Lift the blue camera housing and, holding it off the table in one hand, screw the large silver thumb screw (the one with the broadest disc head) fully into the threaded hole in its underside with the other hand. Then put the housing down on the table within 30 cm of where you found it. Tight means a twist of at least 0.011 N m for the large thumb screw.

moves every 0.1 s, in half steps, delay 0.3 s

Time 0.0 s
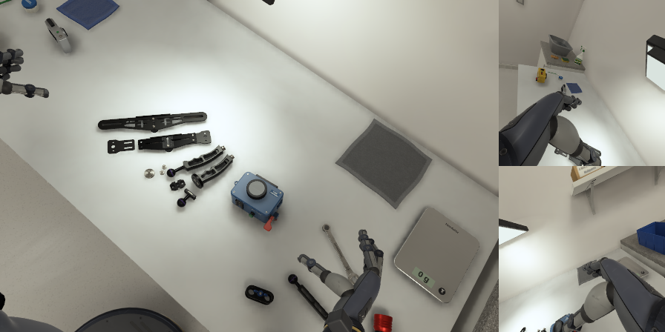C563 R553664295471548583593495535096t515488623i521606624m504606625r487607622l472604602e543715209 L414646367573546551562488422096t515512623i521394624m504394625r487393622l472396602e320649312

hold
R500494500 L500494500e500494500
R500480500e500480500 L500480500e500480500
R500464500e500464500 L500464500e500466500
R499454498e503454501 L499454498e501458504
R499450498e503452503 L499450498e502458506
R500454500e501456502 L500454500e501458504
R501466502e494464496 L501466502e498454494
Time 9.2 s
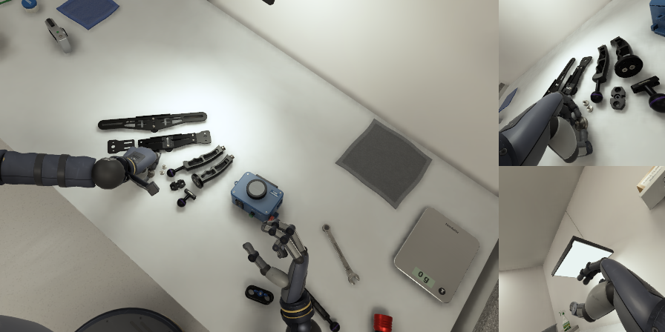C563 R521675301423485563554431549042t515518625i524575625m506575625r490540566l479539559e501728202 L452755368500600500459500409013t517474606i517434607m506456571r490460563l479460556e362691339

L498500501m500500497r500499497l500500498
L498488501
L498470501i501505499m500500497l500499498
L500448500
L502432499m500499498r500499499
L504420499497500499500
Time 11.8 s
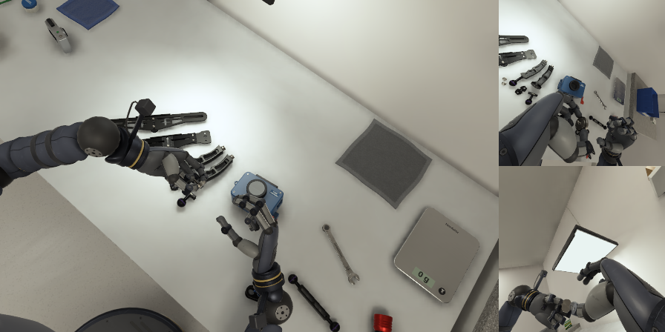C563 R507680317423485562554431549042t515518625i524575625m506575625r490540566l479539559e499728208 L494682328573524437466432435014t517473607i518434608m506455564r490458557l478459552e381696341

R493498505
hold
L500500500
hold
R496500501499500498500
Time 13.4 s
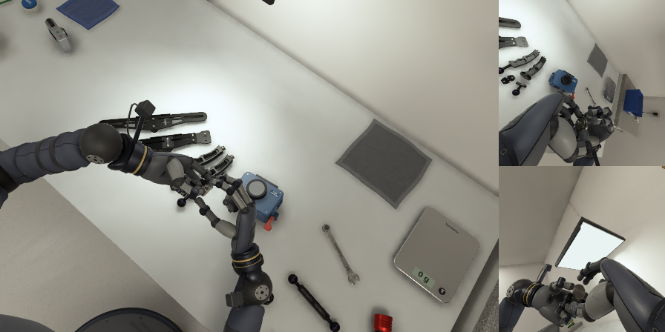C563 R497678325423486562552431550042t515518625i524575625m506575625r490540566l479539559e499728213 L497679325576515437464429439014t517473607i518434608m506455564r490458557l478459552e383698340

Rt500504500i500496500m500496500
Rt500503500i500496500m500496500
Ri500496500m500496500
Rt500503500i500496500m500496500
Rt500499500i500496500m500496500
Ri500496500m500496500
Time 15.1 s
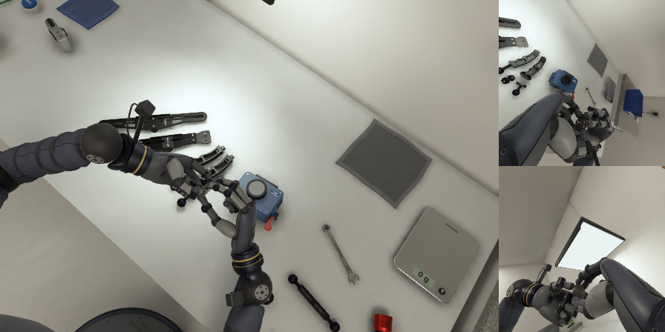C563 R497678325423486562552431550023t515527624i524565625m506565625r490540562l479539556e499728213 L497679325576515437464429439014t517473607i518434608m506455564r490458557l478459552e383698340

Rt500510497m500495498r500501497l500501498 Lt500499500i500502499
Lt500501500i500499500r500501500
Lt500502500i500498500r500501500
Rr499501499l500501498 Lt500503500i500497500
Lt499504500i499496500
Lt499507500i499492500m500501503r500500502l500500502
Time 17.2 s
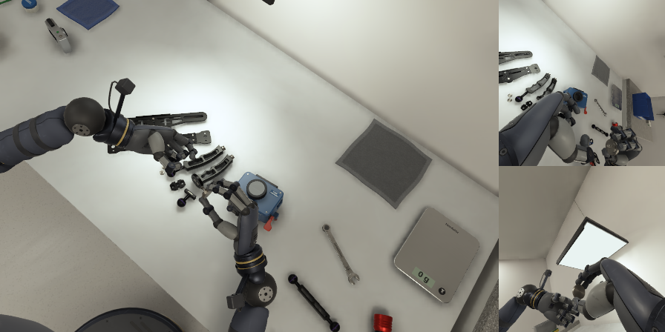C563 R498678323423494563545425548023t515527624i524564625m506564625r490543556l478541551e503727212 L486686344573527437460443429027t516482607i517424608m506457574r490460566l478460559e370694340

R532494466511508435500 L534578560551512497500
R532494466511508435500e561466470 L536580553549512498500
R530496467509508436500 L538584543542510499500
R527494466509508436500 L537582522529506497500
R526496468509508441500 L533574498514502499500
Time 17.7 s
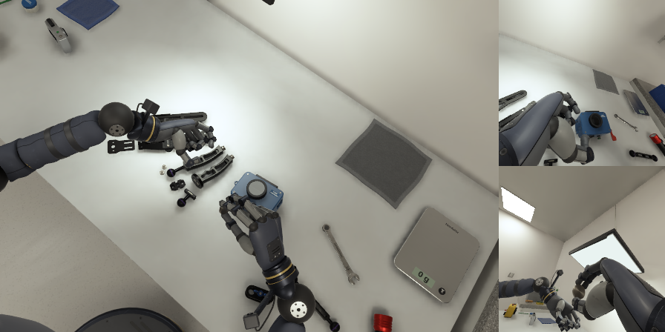C563 R507678315434528570500407538023t515527624i524564625m506564625r490543556l478541551e519721207 L495707361566552446448480417027t516482607i517424608m506457574r491460566l479461560e377698338

R522496474508506450500 L528560485
R517498478508504460500 L524544484502500499500
R513498484505504470500 L515528490
R510500487504504477500
R505498492502502484500
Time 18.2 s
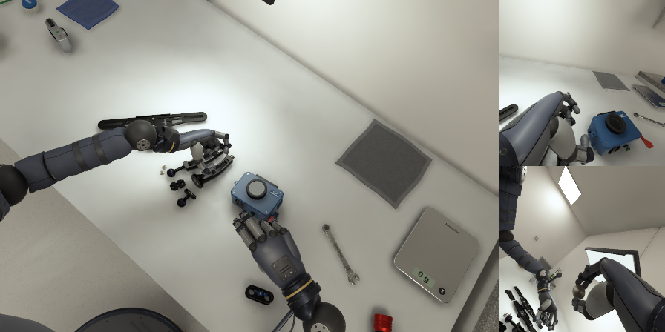C563 R516678307463551577453418532023t515527624i524564625m506564625r490543556l478541551e531712198 L503728366564562455444499417027t516482607i517424608m506457574r491460566l479461560e385704335

hold
R500500500
Rt502510498
hold
Lt500501502i499498503
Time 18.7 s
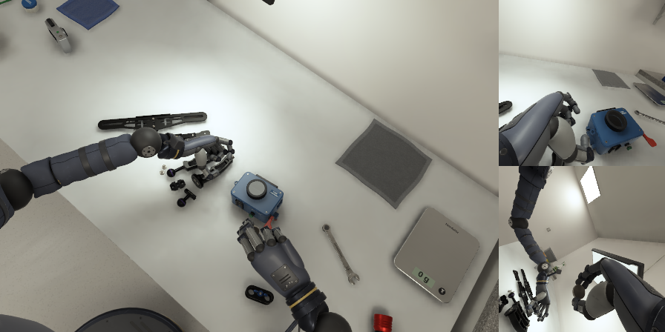C563 R518678304475555580439427530023t515527624i524564625m506564625r490543556l478541551e534710195 L505731364564562455443500418027t516482607i517424608m506457574r491460566l479461560e387706333

Lt501506510i498491512
Lt502516516i498480516
Lt499525514i500475512
Lt500523507i501484505
Lt499515501i501492500
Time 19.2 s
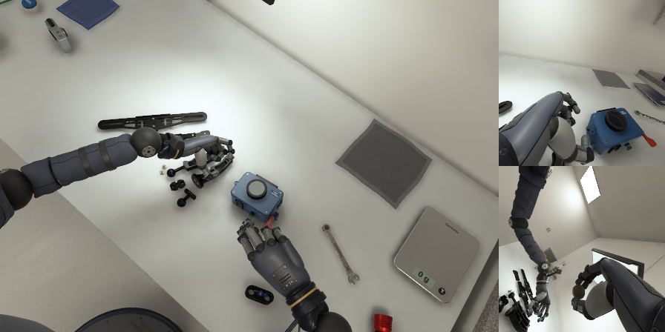C563 R518678305474555580439427530023t516527624i524564625m506564625r490543556l478541551e534710195 L505731364564562456443499418030t516484610i515421613m506457574r491460566l479461560e387706333

Lt499506499i500497499
hold
hold
L510510494
L522522485
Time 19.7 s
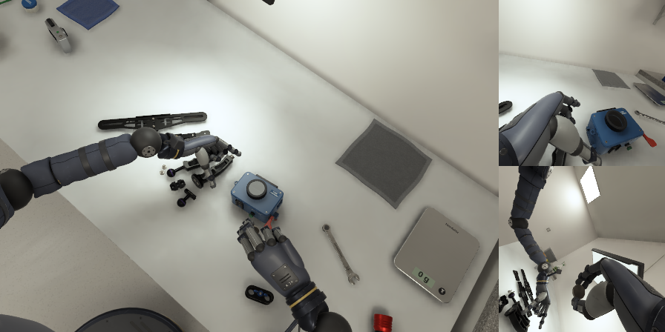C563 R518678305474555580439427530023t516527624i524564625m506564625r490543556l478541551e534710195 L505731364564562456443499418071t516512623i515396624m506457574r491460566l479461560e387706333

Rt500510498 L534532476
L541538473
L537536475
L529528480
L521522483
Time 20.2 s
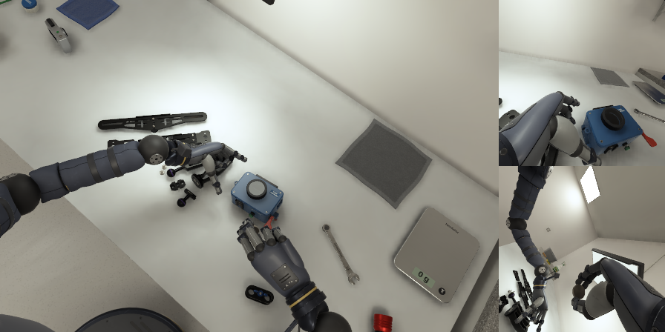C563 R518678305474555580439427530023t515527624i524564625m506564625r490543556l478541551e534710195 L511736361564562455443499418072t515512623i515394624m506457574r491460566l479461560e390708332

L516518487
L510510492
hold
L500500500
Lt500499500i500502500
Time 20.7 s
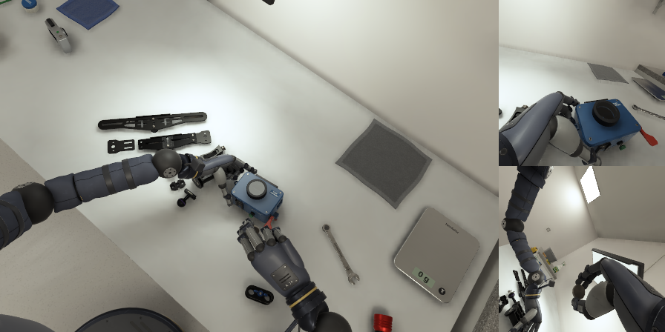C563 R518678305474555580439427530023t515527624i524564625m506564625r490543556l478541551e534710195 L517743356564562455443499418072t515512623i515394624m506457574r491460566l479461560e398711328

Lt500496501i500505501
Lt500495501i500505501
Lt500492501i500499500
Lt500493501
Lt500490502i500505501
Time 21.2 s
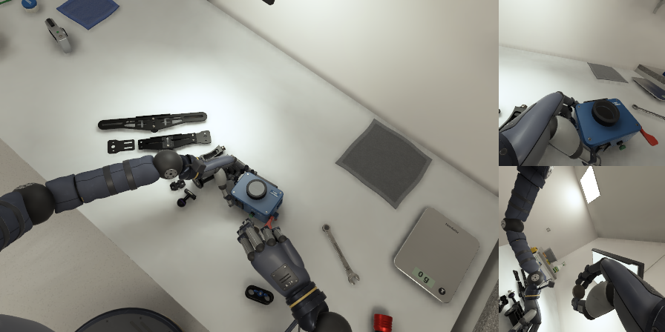C563 R518678305474555580439427530023t515527624i524564625m506564625r490543556l478541551e534710195 L518743356564562456443499417066t515510624i515400626m506457574r491460566l479461560e398711328

Lt500478502i501522503m500500497r500500497l500500498
Lt501464501i502536502l500500497
Lt502460500i502533501m500500497l501500497
Lt502457499i501529500m500500497r500500497l501500497
Lt503459500i501526500m500500497
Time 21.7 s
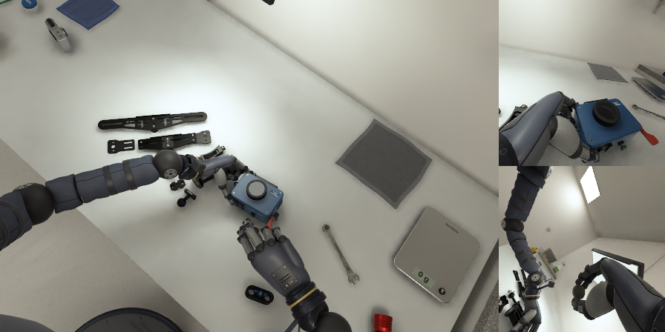C563 R518678305474555580439427530023t515527624i524564625m506564625r490543556l478541551e534710195 L517743356564562456444499417059t515505624i515406627m506456573r491460565l479461559e398711328

Lm500500497r499500497l500500498
Lm500500497r499500497l500500498
hold
R499498498502496495500 L500494500501502504500m500500497r500499497l500499498
R499498498504492488500 L500488500505504509500
R501498497508484477500 L503478501511504513500t503458500i501525500m500500497l500499498
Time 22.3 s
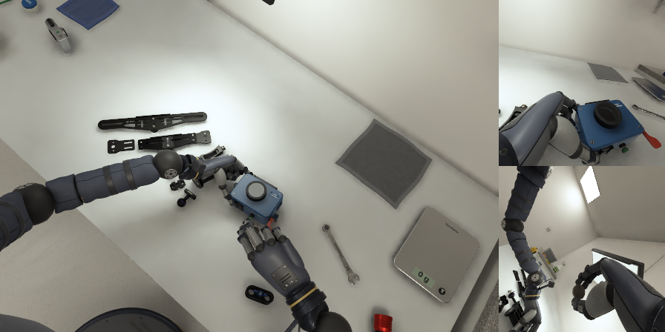C563 R518678305474555580439427530023t515527624i524564625m506564625r490543556l478541551e534710195 L518743356564562456444499417059t515507624i515409628m506456568r490460560l479461554e398711328

R501498497510476466500 L501470504516506519500
R501498497512472459500 L502458506521510526500m500499498r500499499l500499499
R500498496513470456500 L502452506526512533500
R500496496515470456500 L506450500529512536500
R500496496515470456500 L509450496529512536500t504458500i501525500r499498499e544452535
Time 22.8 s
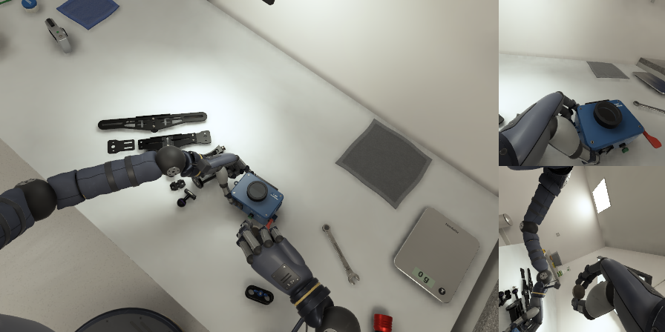C563 R519678304474554580425436519023t515527624i524564625m506564625r490543556l478541551e536708199 L518740356556571458441500419059t515507624i515409628m506456564r490459557l479460552e400709330

R500498496513470456500t499510498 L510454494530512533500e546452529
R501498497512470454500 L510458492530512533500e549454522
R499498498514468454500 L511464485532512533500e553458514
R499498498515468456500 L512468482532512533500
R499498498513470456500 L511468479531516531500
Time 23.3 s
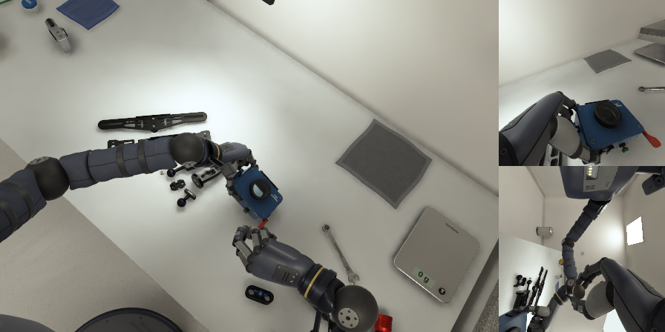C563 R519677303474554580405472489023t515527624i524564625m506564625r490543556l478541551e543701208 L518729357527593476433500426059t516507624i515409628m506455563r490457556l478459551e410698339

R499498498513470456500 L510466475532520528500
R498500501514470454500 L502458473528528521500
R498500501514470454500 L496452474520536514500
R497498499515470456500t502511497i500495498 L488448479516542507500t501457500i501524500l500499500
R496500501513470456500e522456507 L486450480511546502500
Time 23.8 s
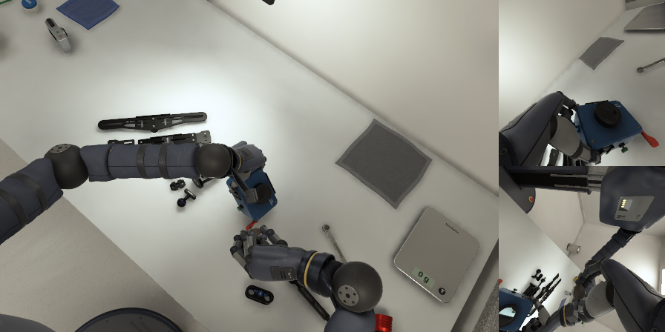C563 R519677303474554580409515461023t514526624i523564625m506564625r490543556l478541551e548693216 L520721354497600503423500436059t517507624i515409628m506455563r489457556l478459551e423687341

R497502503512470454500e526448501 L483456483511544496500
R501500502514470454500e525446499 L480466488510542487500
R498502501515470456500 L479476491510542481500
R497502503513470456500e511470506 L477480496510540475500
R496502506513470456500e511466506 L478482498509538473500
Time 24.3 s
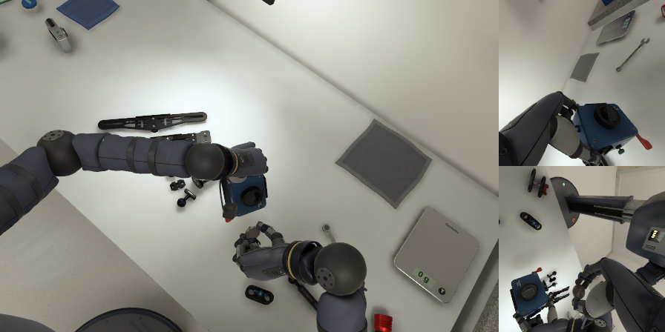C563 R519678304475555580438555443022t515527624i524564625m506564625r490543556l478541551e553682220 L517708349497598521405503469059t516506624i515409628m506455563r489457556l478458551e419681345

R498502505515470456500e514458499 L478484500510538475500
R498504505515470456500 L478484498510538475500
R498504505515470456500e509464501 L478484498508540476500
R497506508512468454500e509464501 L478484498508540476500
R495506510514470454500 L478484500509540473500
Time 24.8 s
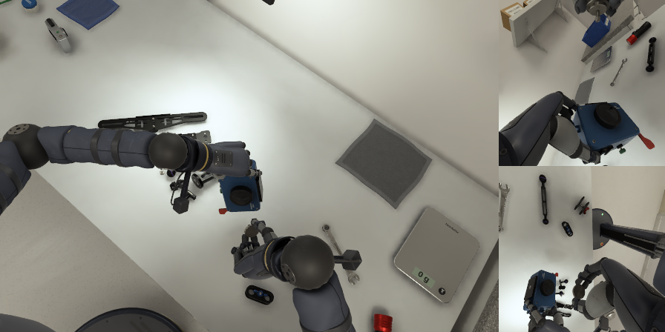C563 R518678305475554580484579441022t515527624i524564625m506564625r490543556l478541551e557672221 L513704348526593527403525507059t516506624i515409628m506455563r489457556l478458551e401683349

R495506510514472458500e506478500 L481486501508536476500
R495504508511476463500e510464494 L484488502507530478500
R497504508510478466500e517420483 L486488501507528480500
R495506510511478468500e515380479 L486488501507528480500
R497506508511478468500e505368481 L485488499507530480500
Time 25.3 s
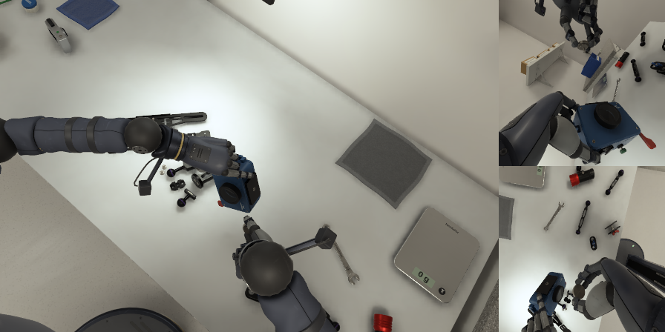C563 R518680308475554580533583454022t515527624i524564625m506564625r490543556l478541551e559665221 L508700347554582520420543542059t516507624i515409628m506455563r489457556l478458551e385680350

R497508510508476467500e494390496 L485488499507532480500
R495516519510476464500e489426515 L483488500508536477500
R492520529509478469500t502510498e486458531 L484486502510536477500
R490524534505486481500e486486542 L486488501507532478500
R490522534 L487488501506526483500t501456499i501523500
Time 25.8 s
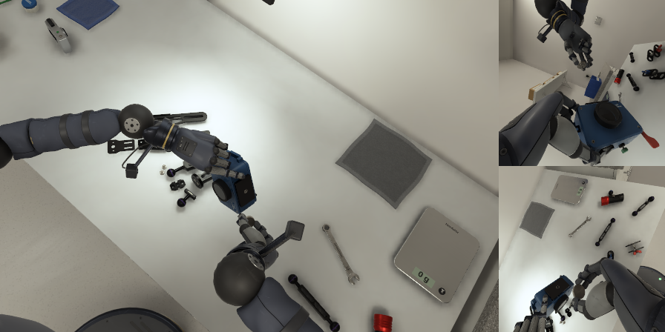C563 R517682310475554580565571473022t515527624i524564625m506564625r490543556l478541551e560638218 L505697348572569508443552564059t516507624i515409628m506455563r489457556l478458551e382686347

R489522528 L491492499506520487500
R491516521 L495494498503514492500
R493510516 L497496499
R495506510
hold
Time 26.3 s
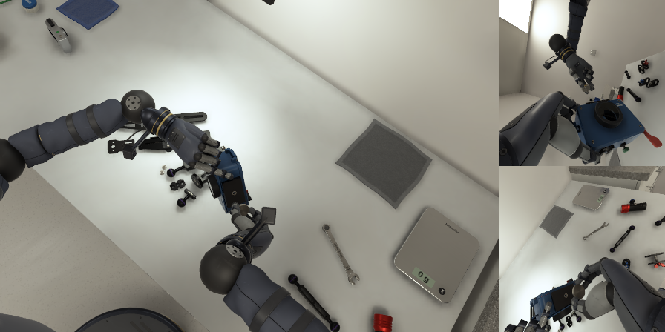C563 R514688319474555580578560484022t515527624i524564625m506564625r490543556l478541551e557634227 L502694348583555492471554579059t516506624i515409628m506455563r489457556l478458551e386692344

hold
hold
L499498498499500498500
hold
L497498499
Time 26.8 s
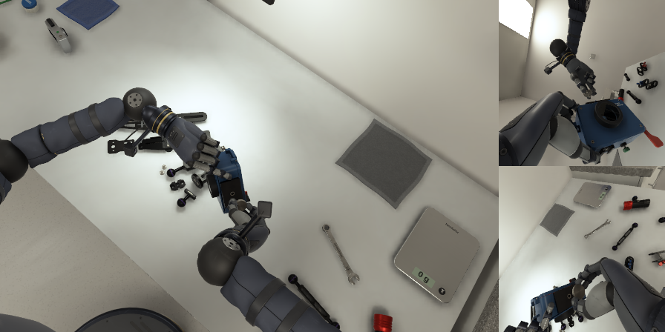C563 R513690322474555580578561484022t515527624i524564625m506564625r490543556l478541551e557635230 L502693348583555490474554580059t516506624i515409628m506455563r489457556l478458551e387693344

R499498498
hold
hold
R495504504
R494510511
